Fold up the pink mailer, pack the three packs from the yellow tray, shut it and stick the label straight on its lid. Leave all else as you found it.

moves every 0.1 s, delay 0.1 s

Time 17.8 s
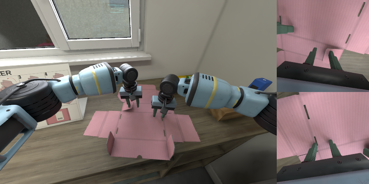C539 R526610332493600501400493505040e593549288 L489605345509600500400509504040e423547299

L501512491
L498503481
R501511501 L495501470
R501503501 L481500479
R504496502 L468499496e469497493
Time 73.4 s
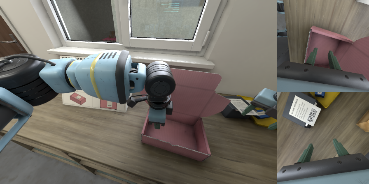C539 R614581304520597515558500419066e640542230 L516585306513599508522489597036e432529298

R507501489499502500500 L508500497e506496499 B502499512
R506500490500502500500 L507500497500502499500 B501499510
R506499492 L506500497 B501499508
R505499493500501500500 L504500497500501500500 B501500506
R503500495500501500500 L503500499 B501500505
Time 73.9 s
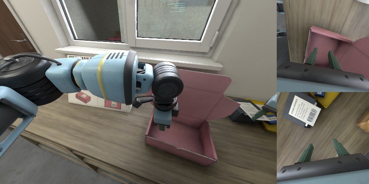C539 R618581298520597513555500416066e641543223 L520585304514599508526489596036e436529298

L502500500500501500500 B500500503
R501500499 L501500499
hold
hold
hold
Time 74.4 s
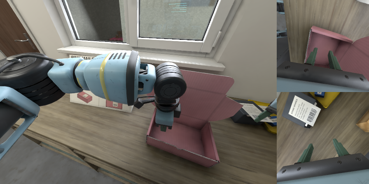C539 R619581296520597513554500416066e642543222 L521585304514599508527489596036e437529298

R513501504500502499500 L496495504499496499500
R528501508500505499500 L492490509497491498500
R540501512501508499500 L488486514496486498500
R547502515501509498500 L486484516495484498500
R551503517501509498500 L485482517495483497500
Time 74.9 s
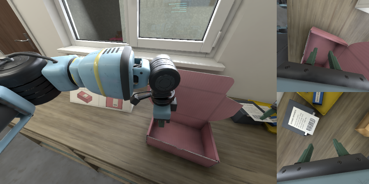C539 R630581299522597512548500412066e642543221 L518581307516599506515492599036e433528298

R551504518501509498500 L485482517495483497500
R550506519501510498500 L485481517495483498500
R548510522501510498500 L485482517495483498500e488491497
R546515524501509499500 L485482517496483497500
R542518525501508499500e493500530 L485483517496483497500
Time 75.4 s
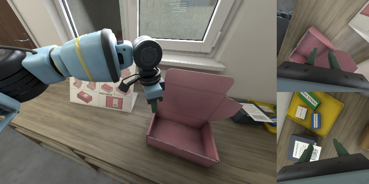C539 R657584309527596509531500405066e640544229 L510571316519598502482502598036e425525297

R531515521500506499500 L489486513496487498500
R520509515500504499500 L493491509497491499500
R510506508501503499500 L497495504
R504502503 L499498502500499500500
hold
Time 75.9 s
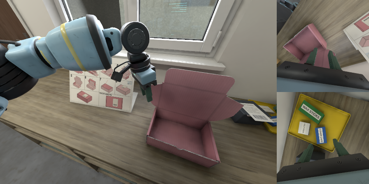C539 R672591318528596506521500402066e637544241 L504564322522597501462508592036e421523295

R500500501
hold
hold
R505509502499502503497 L500498503500504499500
R511518505499505506500 L500496506501508498500
R512522507499506507500 L501495510501512497500
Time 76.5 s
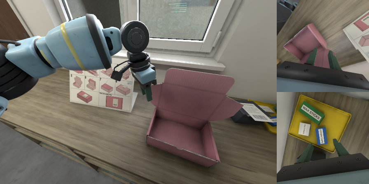C539 R673592319527596505520500402065e636545243 L504564323523597500464508593036e422523296

R510522506499505506497 L501493512502515497500
R506523503499503504500 L501492511502516497500
R503524501500501502497 L501492511502516497500e506500501
R501520500500500501500 L501493512502516497500e507499501
R500513500500500501497 L501492512502516497500
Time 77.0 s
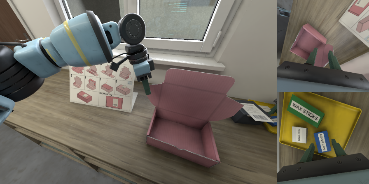C539 R678605321518598502512500401057e632549252 L505560329528596496491506599036e423525296

R500506501 L501492512502516497500
R500501500500500500497 L501493512502516497500
R500492500 L501493512502516497500
R500482500500500500497 L500493511502515497500
R500474500 L500494508502512498500
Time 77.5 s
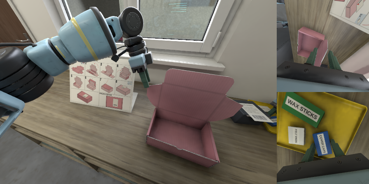C539 R678607322517598502512500401051e631550253 L505557335531595490522503598036e429526297

R500472499500500500497 L500496505502508499500
R500481499 L500498503501504499500
R500492500500500500497 L500499502
hold
R500500500500500500497
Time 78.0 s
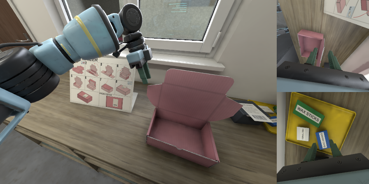C539 R678597322517598502512500401042e632546253 L505555338532594488535500594036e432526297

R500500500
R500500500500500500497
hold
R500500500500500500497
hold
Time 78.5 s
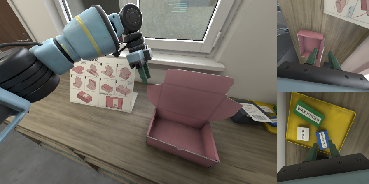C539 R678597322517598502512500401036e631546253 L505555338532594488535500594036e432526297

R500500500500500500497
hold
R500500500500500500497
hold
R500500500500500500497
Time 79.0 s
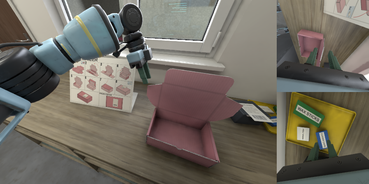C539 R678597322517598502512500401027e631546253 L505555338532594488535500594036e432526297

hold
R500500500500500500497
hold
R500500500500500500497
hold
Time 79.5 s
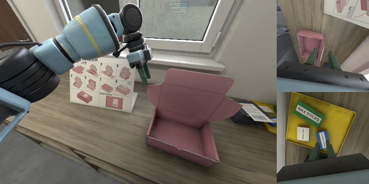C539 R677597322517598502512500401021e631546253 L505555338532594488535500594036e432526297

R500500500500500500497
hold
R500500500500500500497
hold
R500500500500500500497
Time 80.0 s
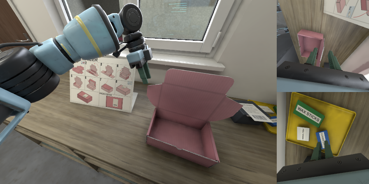C539 R678597322517598502512500401012e631546253 L505555338532594488535500594036e432526297

hold
R500500500500500500497
hold
R500500500500500500497
R500500500500500500540
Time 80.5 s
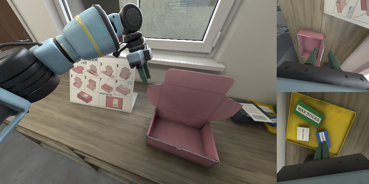C539 R678597322517598502512500401001e631546253 L505555338532594488535500594036e432526297

R500500500500500500540
R500500500500500500540
R500500500500500500537
hold
hold
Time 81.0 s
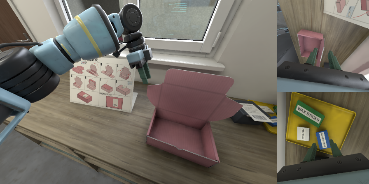C539 R678597322517598502512500401051e631546253 L505555338532594488535500594036e432526297

hold
hold
R499506500500502500500
R497514500500504500500
R497520501500504500500
R499522501
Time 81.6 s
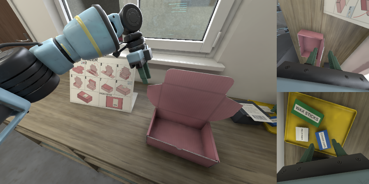C539 R677600322517598502510500400059e631547253 L505555338532594488535500594036e432526297

R500520500
R500515500
R499509500
hold
hold
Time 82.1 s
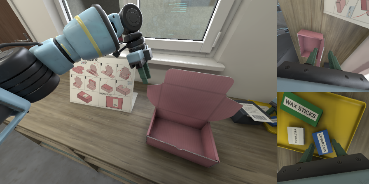C539 R676609322517598502508500400059e631551253 L505555338532594488535500594036e432526297

hold
R500500500500500500497
R500500500500500500496
hold
R500500500500500500497
hold
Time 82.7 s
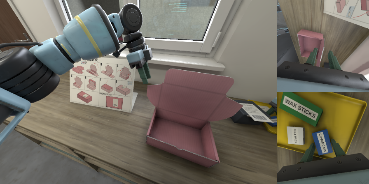C539 R676609322517598502508500400055e631551253 L505555338532594488535500594036e432526297

R500500500500500500497
hold
R500500500500500500497
hold
hold
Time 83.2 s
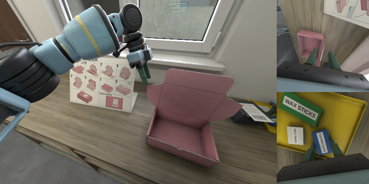C539 R676609322517598502508500400047e631551253 L505555338532594488535500594036e432526297

R500495500
R500487500
R500478500
R500472500
R501476500
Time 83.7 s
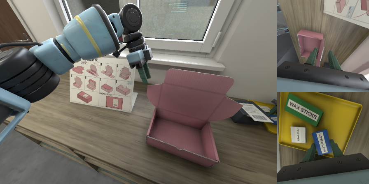C539 R676604322517598502508500400047e631549252 L505555338532594488535500594036e432526297

R500487500
R500496500
hold
hold
hold
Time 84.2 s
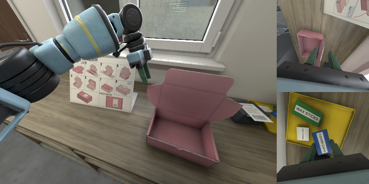C539 R676597322517598502508500400047e631547253 L505555338532594488535500594036e432526297

R495489495500501500500
R489478489500502499500
R480470482500503499500e514490471
R470470479500504500500e514489469
R462479478500505500500
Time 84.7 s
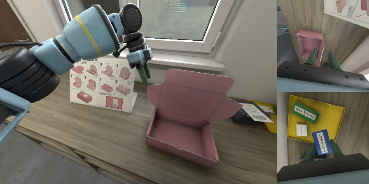C539 R670587316519598501504500400047e635544245 L505555338532594488535500594036e432526297

R457490478499505501500
R454496478499505502500
R452499478500505502500
R452500479500505502500
R452501479499505503500
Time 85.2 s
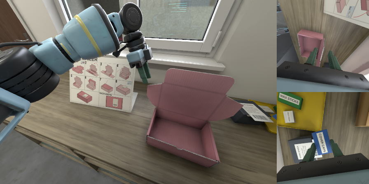C539 R646582304518598500495501400047e640543230 L505554338532594488535500594036e432526297

R452501479499504503500 L500500500
R452501479500504502500
R452501480500505502500
R451501481499506502500
R450502483499505503500
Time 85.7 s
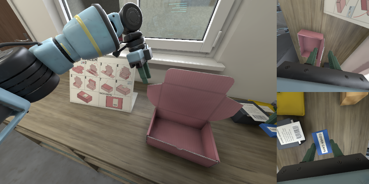C539 R620582293515599499486501401047e641543224 L505554338532594488535500594036e432526297

R449503486500505503500
R449504488500505503500e497498517
R448504490500505502500e495495524
R448503494500505502500e492497530
R448503498499505502500
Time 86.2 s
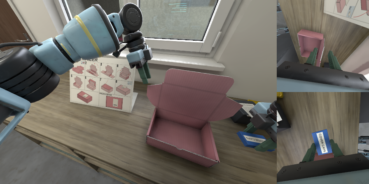C539 R593584286512599498477501403047e640543232 L505555338532594488535500594036e432526297

R448503504499504501500
R449502509499504500500
R450501512500504499500e472497551
R451503513500504499500e467495549
R453509512499504499500e466499544
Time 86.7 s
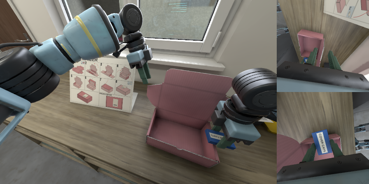C539 R565585290513599496469500405047e629542257 L505555338532594488535500594036e432526297

R458518511499503499500e469499536
R472533508499502499500e476504524
R486542504500501498500
R495538501500501499500
R499527500500500499500
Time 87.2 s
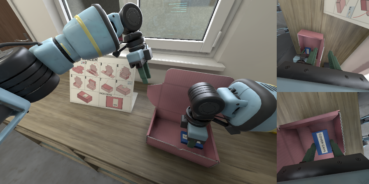C539 R549601294516599494465500406047e614544274 L505554338532594488535500594036e432526297

R500517500
R500512500500500500500
R501507500
R501504500500500500507
hold
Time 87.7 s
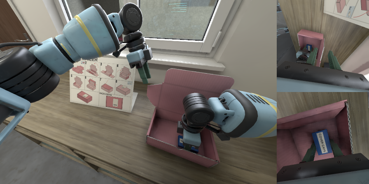C539 R549608294516598494464500407047e613550274 L505554338532594488535500594036e432526297

hold
hold
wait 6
R500486500500500501500
R500471500501500503500
R501459500502501504500e509478493
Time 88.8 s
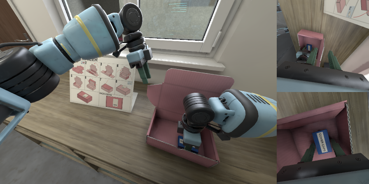C539 R549606294516599494464500407054e614549274 L505554338532594488535500594036e432526297

R505454499502502504504
R517460497502507504500
R530472494502513505500
R538485492503516505500
R540494492503517504500
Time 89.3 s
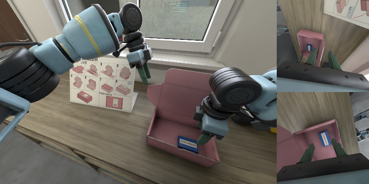C539 R557586293507600497454501411058e623540265 L505554338532594488535500594036e432526297

R540498492502518504500
R541499493502518504500
R541499496503517503500
R541499499503517503500
R541498504504518503500
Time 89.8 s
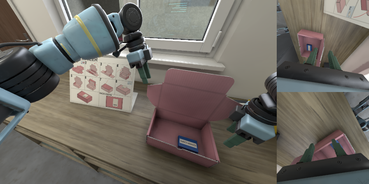C539 R578584289499600502428501431058e637542240 L505554338532594488535500594036e432526297

R541498508504518502500
R541498511504517502500
R541499513505517502500
R542499514505517501500
R542498514505517501500
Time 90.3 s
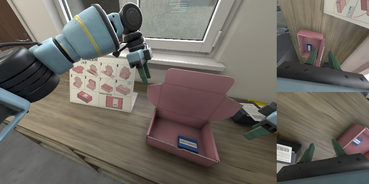C539 R601583293496599510409501458058e641543223 L505554338532594488535500594036e432526297

R542498515505517502500
R542499515505518502500
R545499516506518500500
R548499517506517499500
R551499517507516499500
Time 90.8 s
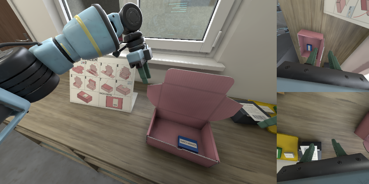C539 R625582301499598521400501491058e642543216 L505554338532594488535500594036e432526297

R551500518507516499500
R552500518507516499500
R551500518507515498500
R551500518506515498500
R551500518507516498500
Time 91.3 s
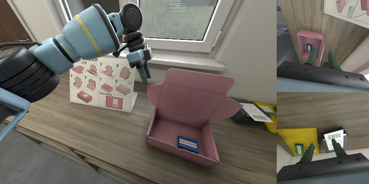C539 R653582311508595532402501521058e642543218 L505554338532594488535500594036e432526297

R551503519507515498500e498498517 Le500500499
R550507520507514498500e498498519
R548513521508512497500e497501522
R547520521509510495500e496505522 Le501497500
R545522521509509494500
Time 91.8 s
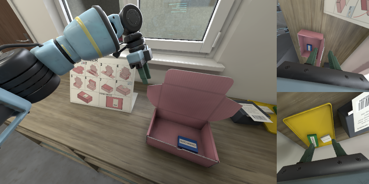C539 R681586321521590539412500547058e641544228 L505555338532594488535500594036e432527297

R541523519508508495500
R531520516507505496500
R521514512505503497500
R511507506503502498500
R504502503
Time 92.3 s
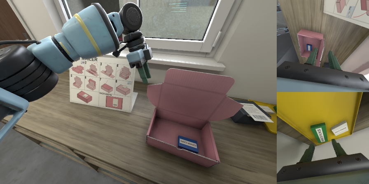C539 R700596329533582547418500557058e637548241 L505554338532594488535500594036e432525297

hold
hold
hold
hold
R501509502500500500497
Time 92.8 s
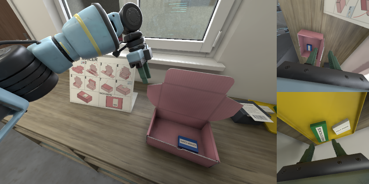C539 R702596330534581548418500558058e636548243 L505554338532594488535500594036e432525297

R502518504500500500496
R502522505
R501521503
R500516501
R500511500
